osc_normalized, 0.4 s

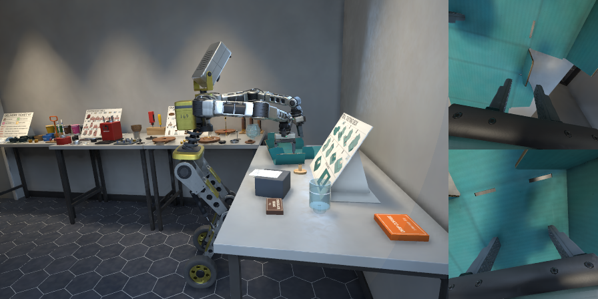R 495 -61 15, 0 0 -100, -100 1 0, 87. L 620 87 95, 18 0 -98, 1 100 0, 41. Base. Camera 221 -1571 418, -5 97 -23, 100 4 -6

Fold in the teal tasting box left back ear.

[0.000, 0.000, 0.000, 0.000, 0.000, 0.000, -0.59, 0.039, -0.003, -0.209, 0.001, -0.002, -0.001, 0.34, 0.000, 0.000, 0.000]
